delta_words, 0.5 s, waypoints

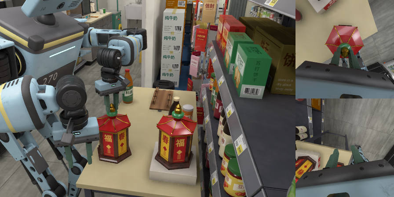R -178 461 535, 0 100 0, -95 0 -31, 39. L -135 477 874, 0 100 0, -81 0 -58, 25. Base. Camera 701, 1 44 90, 100 -2 0

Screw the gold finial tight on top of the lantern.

R right 1 up 2 near 1 tipaway 0 L down 1 cw 44 close 25 B500500500
